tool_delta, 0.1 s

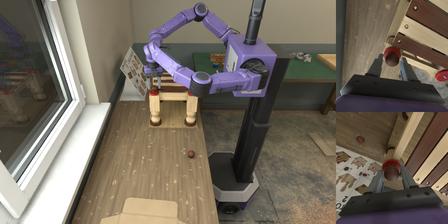R -77 630 1338, -1 100 0, 54 1 -84, 48. L -81 617 1081, 0 100 1, 98 0 21, 48. Base. Camera 897, 0 60 80, 100 0 0

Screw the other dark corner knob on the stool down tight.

R500500500500500488500 L500500502500500488500 B500500500
